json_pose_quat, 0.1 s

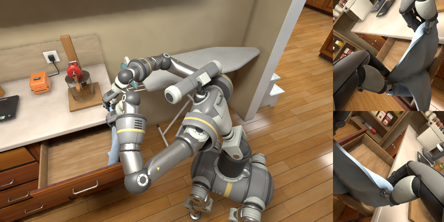R 701 197 1038, 2 2 -100, 74 67 3, 0, tips 15 34 104, 18 47 106, 3 44 104, -10 41 102, -23 42 92. L 603 292 1055, 0 0 -100, -94 -34 0, 0, tips 12 -33 105, 14 -45 105, 6 -38 53, -9 -36 47, -18 -35 42. Camera 137 764 1768, 28 -65 -71, -92 -40 0
{"right": {"position": [0.701, 0.197, 1.038], "rotation": [0.006, 0.404, 0.914, 0.014], "gripper": 0.000, "thumb": [0.015, 0.034, 0.104], "index": [0.018, 0.047, 0.106], "middle": [0.003, 0.044, 0.104], "ring": [-0.010, 0.041, 0.102], "little": [-0.023, 0.042, 0.092]}, "left": {"position": [0.603, 0.292, 1.055], "rotation": [0.002, 0.820, -0.572, -0.001], "gripper": 0.000, "thumb": [0.012, -0.033, 0.105], "index": [0.014, -0.045, 0.105], "middle": [0.006, -0.038, 0.053], "ring": [-0.009, -0.036, 0.047], "little": [-0.018, -0.035, 0.042]}}

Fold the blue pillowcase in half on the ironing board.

{"right": {"thumb": [0.015, 0.053, 0.095], "index": [0.017, 0.035, 0.101], "middle": [0.004, 0.041, 0.103], "little": [-0.023, 0.043, 0.092]}, "left": {"position": [0.602, 0.292, 1.056], "thumb": [0.015, -0.055, 0.095], "index": [0.018, -0.024, 0.095], "ring": [-0.009, -0.036, 0.046], "little": [-0.018, -0.034, 0.043]}}
